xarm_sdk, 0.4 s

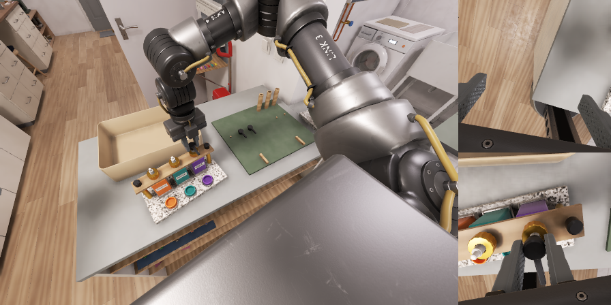R 480 -138 172, 0 0 -100, 5 -100 0, 24. L 523 357 267, 0 0 -100, 0 -100 0, 110. Base. Head -34 53. Camera 112 -41 604, 50 -34 -80, -56 -83 0
right.set_servo_cartesian([479.8, -138.2, 171.6, -180.0, -0.2, 3.0])
right.set_gripper_position(188)
left.set_servo_cartesian([522.7, 357.2, 267.4, 180.0, 0.0, 0.0])
left.set_gripper_position(850)
base.move(0.0, 0.0, 0.0)
head.move(-34.1, 52.8)

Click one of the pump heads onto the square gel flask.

right.set_servo_cartesian([478.7, -138.6, 173.5, -180.1, 0.0, 3.1])
right.set_gripper_position(0)
left.set_servo_cartesian([522.8, 356.9, 268.0, 180.0, 0.0, 0.0])
